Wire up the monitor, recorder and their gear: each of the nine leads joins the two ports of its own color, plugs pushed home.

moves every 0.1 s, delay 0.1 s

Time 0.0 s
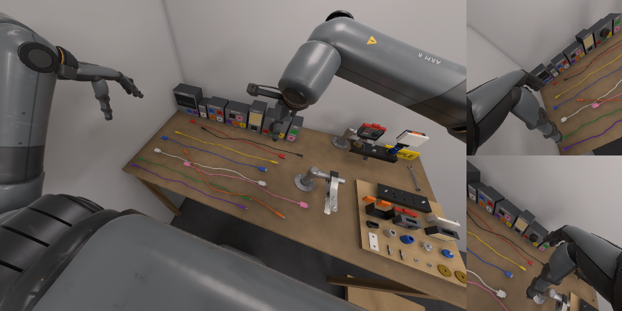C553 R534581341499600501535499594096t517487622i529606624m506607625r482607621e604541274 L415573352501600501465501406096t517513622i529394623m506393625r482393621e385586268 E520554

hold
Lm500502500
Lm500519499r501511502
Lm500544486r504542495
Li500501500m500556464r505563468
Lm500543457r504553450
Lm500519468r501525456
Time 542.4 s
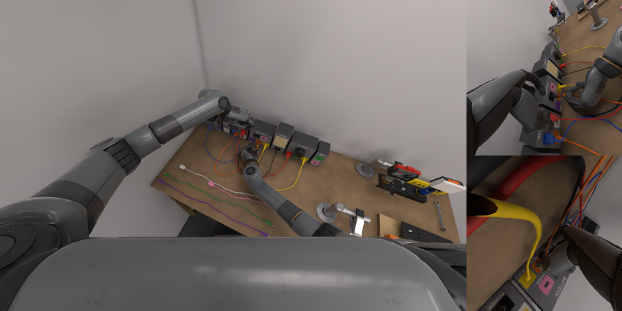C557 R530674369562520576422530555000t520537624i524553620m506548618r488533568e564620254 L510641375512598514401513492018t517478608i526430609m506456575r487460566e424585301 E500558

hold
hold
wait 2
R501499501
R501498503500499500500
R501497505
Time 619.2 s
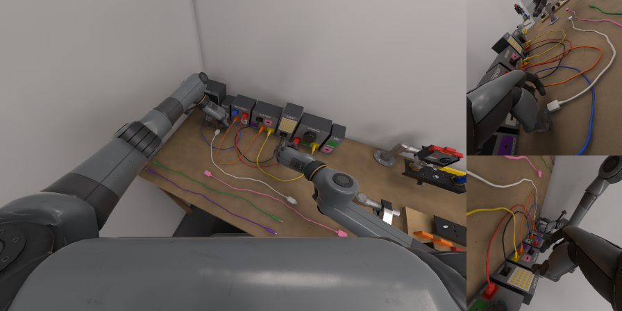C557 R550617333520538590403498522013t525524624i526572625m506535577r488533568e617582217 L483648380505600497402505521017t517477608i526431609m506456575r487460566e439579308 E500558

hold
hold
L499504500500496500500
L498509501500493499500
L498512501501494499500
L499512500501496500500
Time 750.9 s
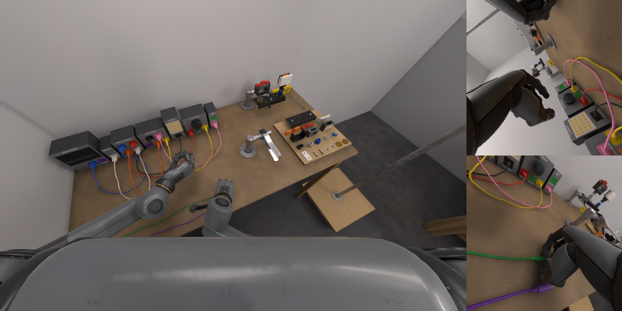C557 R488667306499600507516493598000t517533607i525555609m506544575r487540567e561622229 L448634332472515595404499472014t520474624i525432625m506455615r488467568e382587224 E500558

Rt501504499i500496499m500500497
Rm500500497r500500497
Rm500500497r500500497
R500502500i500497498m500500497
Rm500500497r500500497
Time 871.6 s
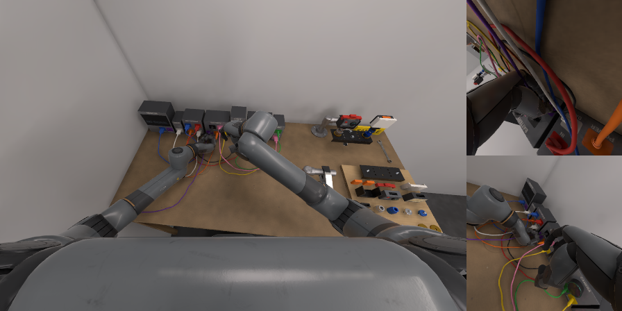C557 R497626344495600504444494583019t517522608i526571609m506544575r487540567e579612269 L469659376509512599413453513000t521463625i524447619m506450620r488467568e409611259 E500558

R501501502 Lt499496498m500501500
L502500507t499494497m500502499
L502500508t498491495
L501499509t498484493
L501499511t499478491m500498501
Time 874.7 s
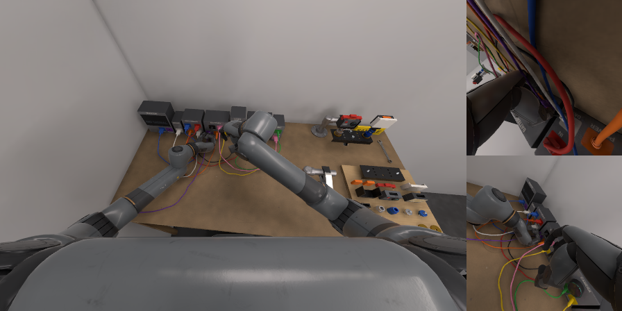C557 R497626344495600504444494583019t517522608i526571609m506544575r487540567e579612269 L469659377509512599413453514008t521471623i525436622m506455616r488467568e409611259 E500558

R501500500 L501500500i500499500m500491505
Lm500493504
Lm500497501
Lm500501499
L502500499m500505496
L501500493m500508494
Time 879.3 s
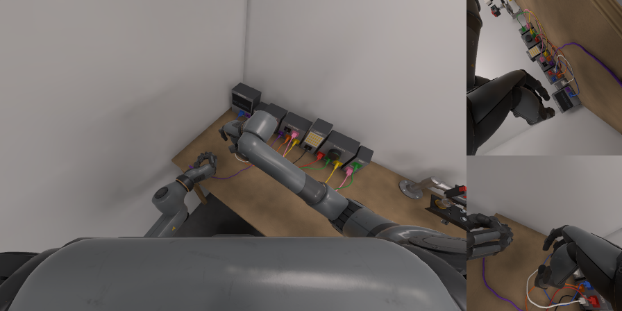C557 R497626344494600504444494583019t517522608i526571609m506544575r487540567e579612268 L473634332497516599400499498010t520472624i525438625m506453617r488467568e415610206 E500558

R500507500e500507500 L500507500e500507500
R500516500e500516500 L500515500e499516500
R500522500e500521500 L500522500e501521500
R500525500e500521498 L500525500e505522499
R500524500e500521498 L500524500e504521499
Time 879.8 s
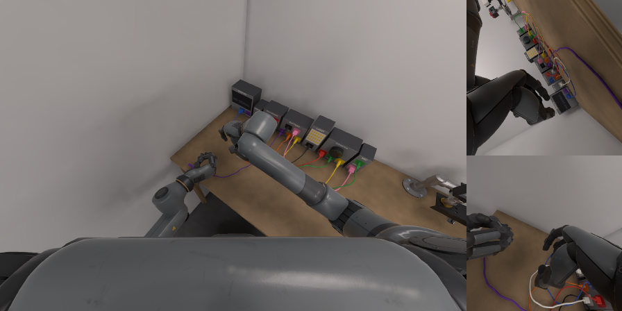C557 R497627344494600504444494583019t517522608i526571609m506544575r487540567e579612268 L473634332497516599400499497010t520472624i525438625m506453617r488467568e416610206 E500558

R500520500e500520500 L500520500e500520500
R500517500e500519501 L500517500e498519501
R500512500e500519503 L500513500e494518502
R500505500
hold
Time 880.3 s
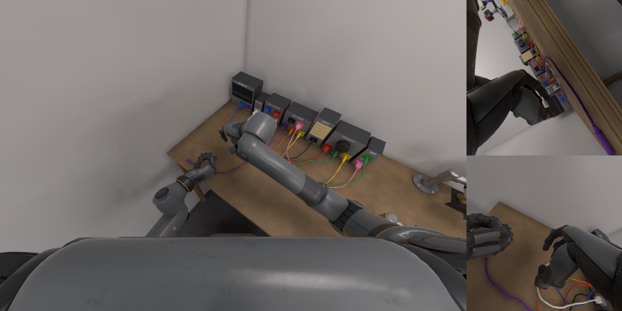C557 R497627344494600504444494583019t517522608i526571609m506544575r487540567e579612268 L473634332497516599400499497010t520472624i525438625m506453617r488467568e416610206 E500558

hold
hold
hold
Rt505511501i500496502m500497500r500497499
Ri500496501m500501504
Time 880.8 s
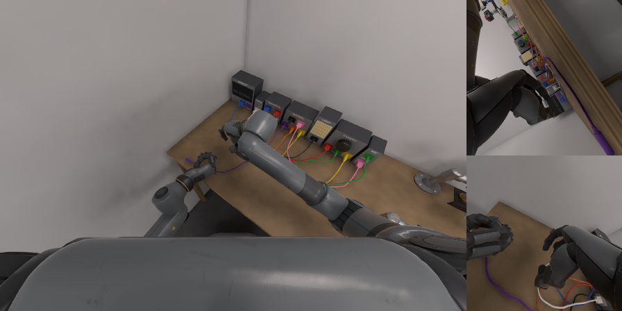C557 R497626344494600504444494583019t517522608i526571609m506544575r487540567e579612269 L473633332497516599400499498010t520472624i525438625m506453617r488467568e415610206 E500558

Rt504511500i500496501m500501505r500497499
Rt502510500i500496501m500502505r500497499
Ri500496501m500500503r500497500
Rt501504501i500496501m500500503
Rt500500503i500496501r500498501
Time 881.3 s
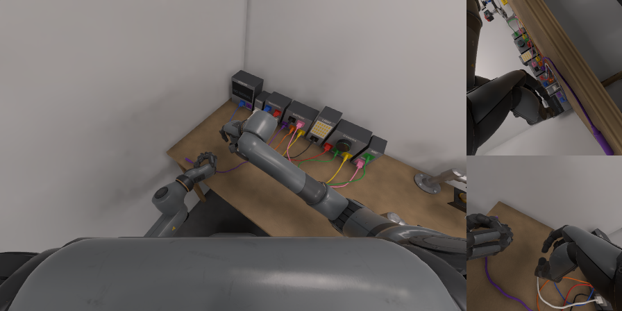C557 R497626344494600504444494583001t523537609i526565611m506544581r487535565e579612269 L473634332497516599400499497010t520472624i525438625m506453617r488467568e415610206 E500558

Rt500499504i500496501m500499503r500498502
Rt499498504i499496501
Rt499498504i499496501m500499502
Rt499498504i499496501m500499502
Ri500496500m500499502
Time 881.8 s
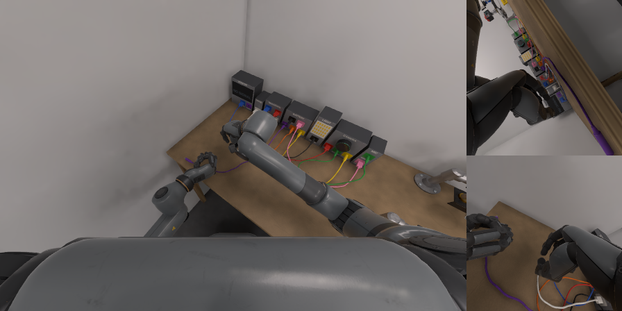C557 R497626344494600504444494583000t522536614i525559613m506543584r488533568e579612269 L473634332497516599400499497010t520472624i525438625m506453617r488467568e415610206 E500558

Rt500499502i500497500m500499502 Lt497514499i501487500m500506487r499493499
Rt500499502i500498501m500500503 L499499500498498498500t497517494i502480489m500505462
Rt500499502m500500503 L497499500495495495500t497511485i502486484m500501460
Rt500499502i500500502m500500503 L495499501492491491500t499504485i501495486
Rt500499502i500501502m500500502 L493498502489488488500t500498489i500505494m500497492
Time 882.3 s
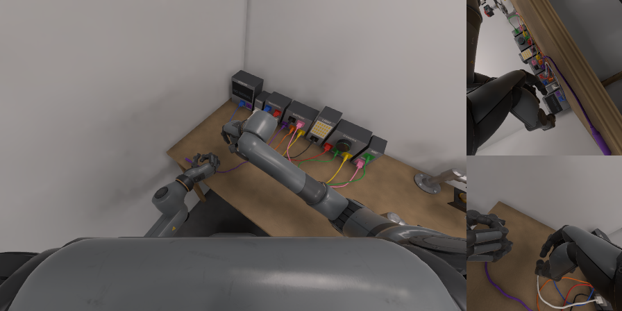C557 R497626344495600504444494583000t522534618i524554614m506542588r488533568e579612269 L473633332495520598400502494027t518485619i527423615m506459583r487460566e415609206 E500558

Rt499498501i500502502m500500502 L491497502487485486500t500493496i499510499
Rt499498501i500502502m500500502 L490497502486483485500t500490499i499510500
Rt499498501i500502502m500499502 L489498503485483484500i499505499
Rt500497502i500502502m500499502 L489497503485483484500t500498499i500503499
Rt500497503i500502502m500500502 L489497503485483484500i500501500
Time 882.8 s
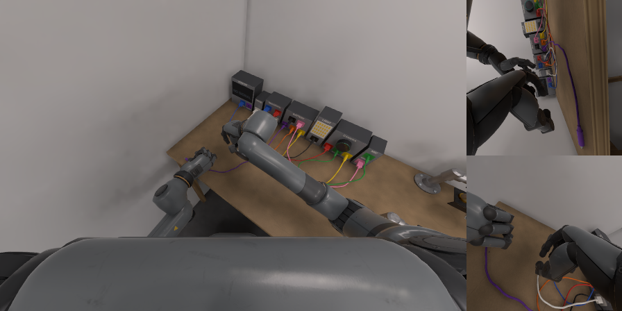C557 R497626344494600504444494583001t521532620i525557617m506542592r488533568e579612269 L467633333477547585410523463015t518476608i526433609m506456575r487460567e415610207 E500558

Rt500496503i500502502m500500503 L488497503485483484500t500500499
Rt499497502i500502502 L488497504485483484500t500497500
Ri500503502m500500503 L488497504485483484500t500499500i500502499
Rm500500503 L488498504485483484500t500493498i499509496m500500497r500499498
Ri500503501 L487498504485483484500t500499500i500502500m500500499r500499500
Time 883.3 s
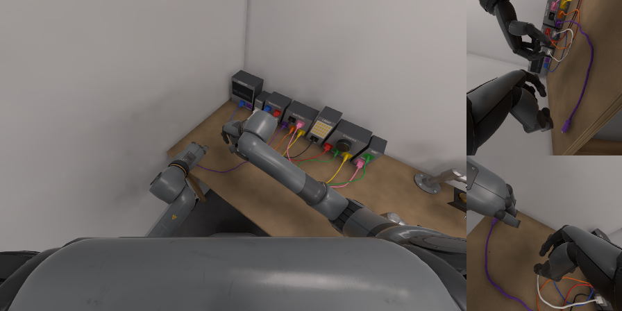C557 R497626344495600504444494583008t520527624i525560620m506541596r488533568e579612269 L460633335473576559436532430013t518475607i526434609m506456575r487460567e419613211 E500558

Ri500502501m500500503 L487497504485483485500t500493498i499505498m500500498r500500499
Ri500502501 L487497504485483485500t499501501i500495502m500500502r500500501
Rm500500503 L487498504485483484500
Ri500501501m500500503 L486500504485484484500t500503501r500500501
Ri500501501 L486508504485484485500e502504521
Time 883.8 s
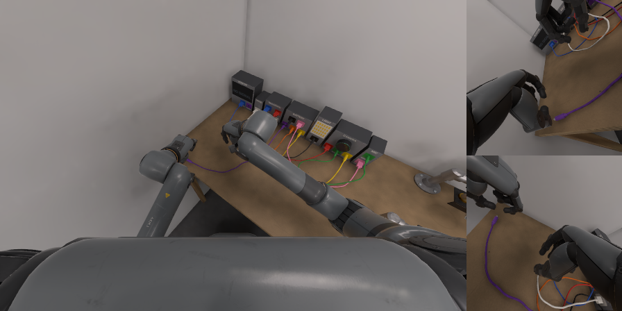C557 R497626344495600504444494583010t520527624i525564622m506541600r488533568e579612269 L453633336487595527472522407008t517471607i525436608m506456575r487459566e429619220 E500558

Ri500502501m500501503 L487516504487485487500e495502516
Ri500502501m500501503 L491524503492490492500
Ri500502501 L496527501496496497500
Ri500502501m500501503 L499519500499499499500
L500509500
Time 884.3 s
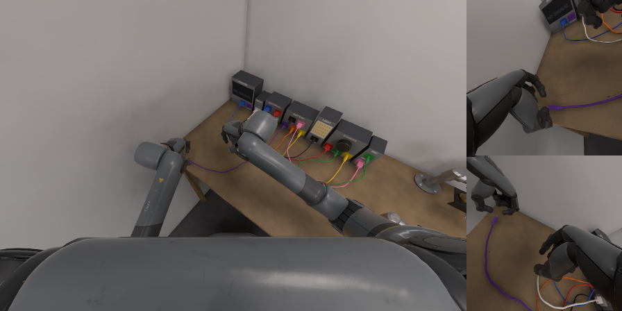C557 R497626344495600504444494583011t520527624i525566624m506542605r488533568e579612268 L448643337503600506495506400010t518473607i526435609m506456575r487460567e430620226 E500558

Ri500501501m500501503 L500503500
hold
Rm500501502
Rm500501502
Rm500501502 L500500500
Rm500501502 L499504502
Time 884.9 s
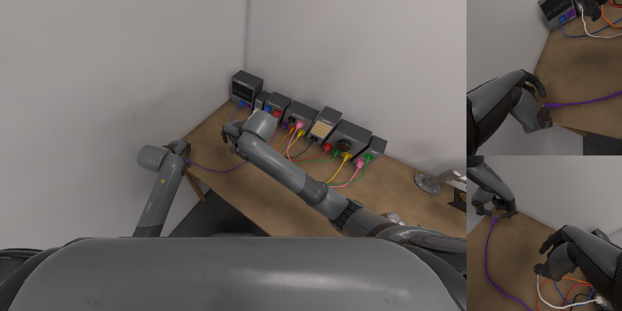C557 R497626344494600504444494583013t520527624i525568625m506544609r488533568e579612269 L448645337503600506495506400010t518473607i526435609m506456575r487460567e430620225 E500558

Rm500501502 L499508503
Rm500501502 L499510502
Rm500501502 L500509501
Rm500501502 L500506500
Rm500501502
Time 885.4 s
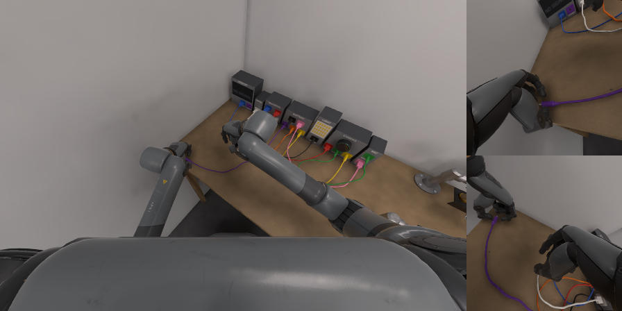C557 R497626344495600504444494583013t520527624i525568625m506545613r488533568e579612268 L448650337503600506495506400010t518473607i526435609m506456575r487460567e430620225 E500558

Rm500501502
Rm500501502
Rm500501502
Rm500501502 L500502500
Rm500501502 L500504500
Rm500501502 L500500500
Rm500501502 Lt500501501
Rm500501502
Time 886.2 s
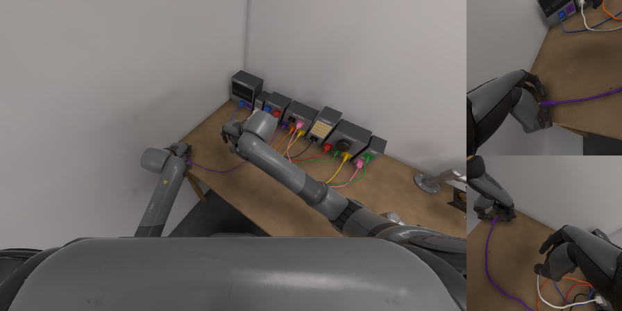C557 R497626344494600504444494583015t520527624i525568625m506548617r488533568e579612269 L448650338503600506495506400010t518472607i526435609m506456575r487460567e430620225 E500558

hold
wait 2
Lt500498500i500502500
Lt500495500i500505500
hold
Li500505500
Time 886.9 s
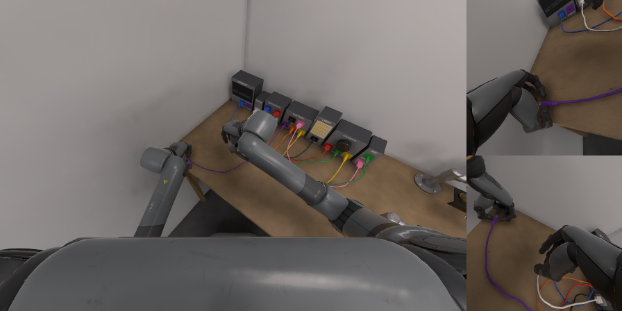C557 R497626344494600504444494583015t520527624i525568625m506549619r488533568e579612269 L448650338503600506495506400008t518471607i525437609m506456575r487460567e430620225 E500558

Li500505500
Li500505500
Lt500498500i500505500
Lt500497500i500501500
Lt500499500i500501499m500500499
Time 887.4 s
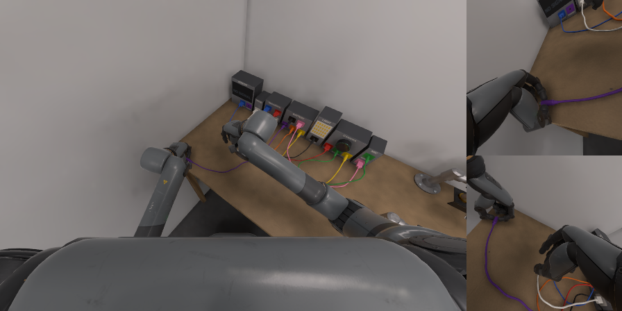C557 R497626344494600504444494583015t520527624i525568625m506549619r488533568e579612269 L448650338503600506495506400001t518468607i525444609m506456575r487460567e430620225 E500558

L500501500t500498499i500503498m500500497r500500497
hold
Lt500497498i499504498m500500497r500500497
Lm500500497r500500497
Lt501496499m500500497r500500497
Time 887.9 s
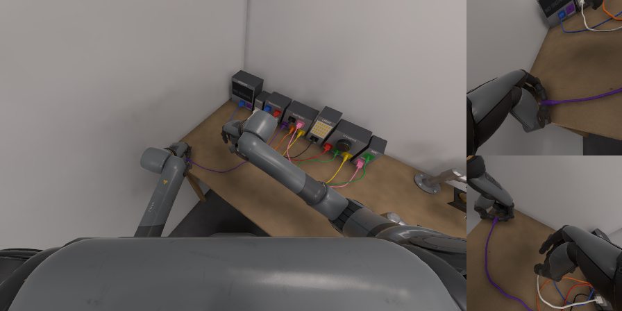C557 R497626344494600504444494583015t520527624i525568625m506549619r488533568e579612269 L448650338503600506495506400000t517467607i525445608m506456572r487459564e430620225 E500558

L500501500m500500497r500500497
Lm500500497r500500497
hold
Lm500500497r500499498
hold
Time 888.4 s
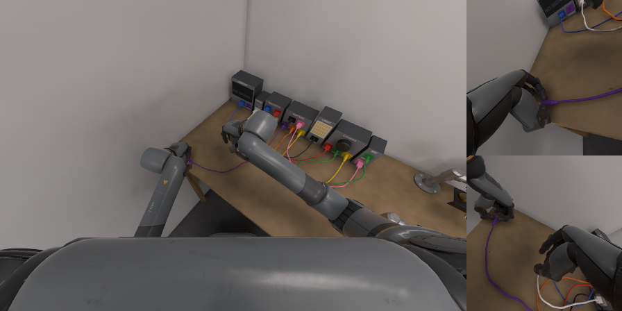C557 R497626344494600504444494583015t520527624i525568625m506549619r488533568e579612269 L448650338503600506495506400000t517466607i525445608m506456567r487459559e430620225 E500558

hold
R502498498501500498500 L500494500t501496499i500505498r500499500
R505496496503499496500 L501486500t501492497i499508496
R509493492506499493500 L505473502500503501500t501489495i499510494m500499499
R514490488509499489500 L510465503499508501500t502489495r500500499
R518487485512498485500 L521467507499516500500i499511494m500499498
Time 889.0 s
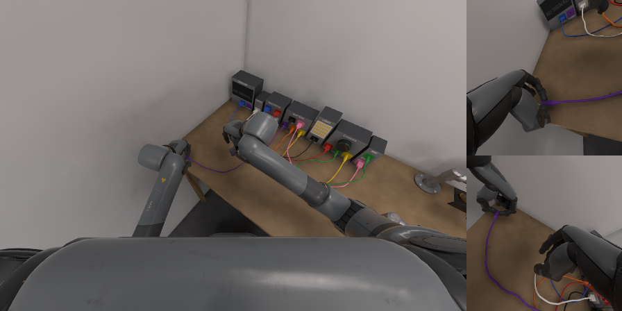C557 R500625342501600509443493582015t520527624i525568625m506549619r488533568e581611268 L449644338503600506494506400000t517466607i525446609m506456565r487458558e430620227 E500558

R520485483513497483500 L531475512499523500500r500499498
R521485483513497483500 L535480515500527500500
R520486484513498482500 L535482515500527500500
R517488487514498482500 L536482514499527499500
R514490491514497482500 L536484514499528499500
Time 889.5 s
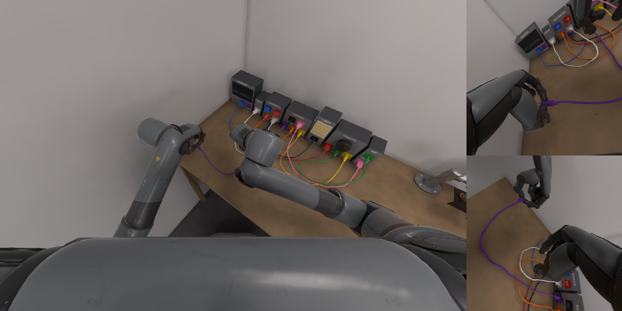C557 R511616334529590533437492578015t520527624i525568625m506549619r488533568e589607267 L465630344504600504454506412000t516465607i525446609m506455563r486457556e424619246 E500558

R509495497513497482500 L536487515500528499500
R504498502513498482500 L537489516500527499500
R499501508514498483500 L538491516499527500500
R495504513514497483500 L538494516499527500500
R490508519513497482500 L539496516499527499500
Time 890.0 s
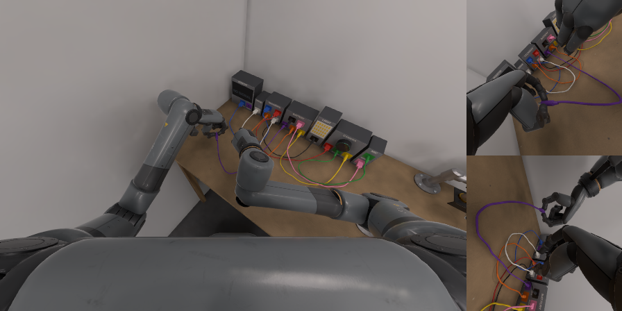C557 R516613334554563556431494573015t520527624i525568625m506549619r488533568e591603271 L486623352505600500415505447000t516465607i525446609m506455563r486457556e425613270 E500558

R486511523513498483500 L539498516500527499500
R484512524513498483500e482495522 L538499517500527499500
R485511523513497484500e483494521 L538500516500525499500
R489508519510497488500 L532499513500521499500
R492506514507498492500 L524499509500516499500e514475525
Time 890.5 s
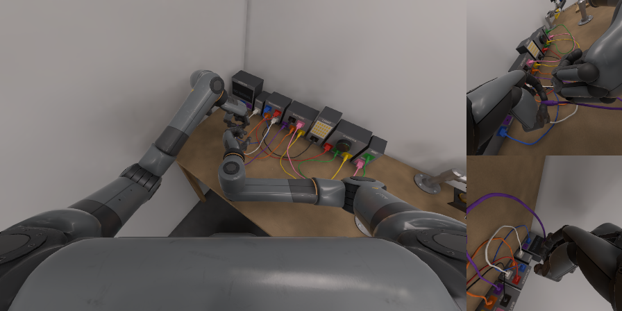C557 R509616347566527570427500569015t520527624i525568625m506549619r488533568e583601282 L507622361505600497400505495000t516465607i525446609m506455563r486457556e436600292 E500558

R495504508504499495500 L515499505500510500500e506481516
R496502502 L505499503500504500500
L502499500
R499500500500499500500 Lt505489495i499510493
R500500500
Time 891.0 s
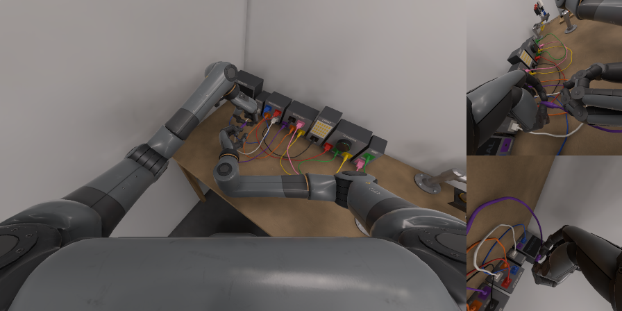C557 R507618351567516573426501568014t520527624i525566624m506549619r488533568e579601285 L515622363505600496401505513000t515466607i525447609m506455563r486457556e441592300 E500558

R501500500500500500500
R500499500
R496497502501502499500
R493494505503504498500
R494496507504506497500
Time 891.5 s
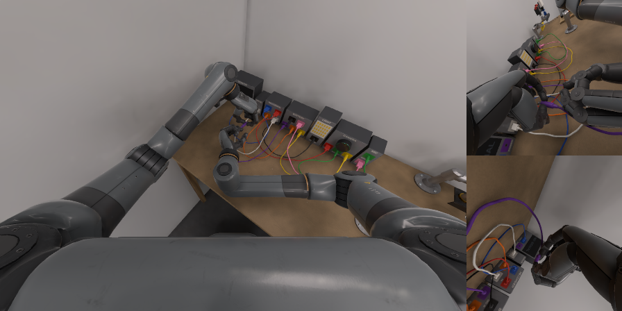C557 R506617351568515572427502568014t520527624i525565624m506549619r488533568e578601286 L515622363505600496401505513000t515466607i525447609m506455563r486457556e441592300 E500558

R497499509504507496500 Lt507489495
R501506513505508495500
R505511516506510495500
R509509515504507497500
R512503512 Lt506490496i499510494
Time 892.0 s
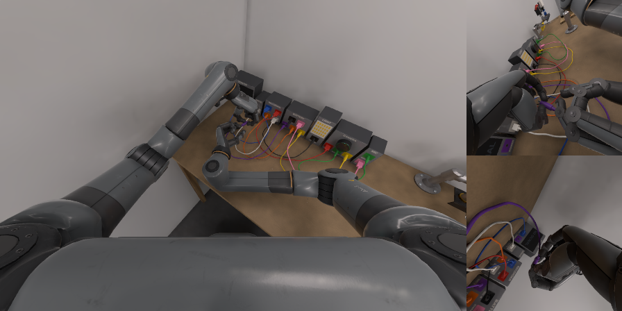C557 R505618356578504563437501578013t520527624i525563623m506549619r488533568e568602288 L515622364505600496401506513000t512465607i525447609m506455563r486457556e441591300 E500558

R511501508
R508499504501501499500
hold
hold
hold
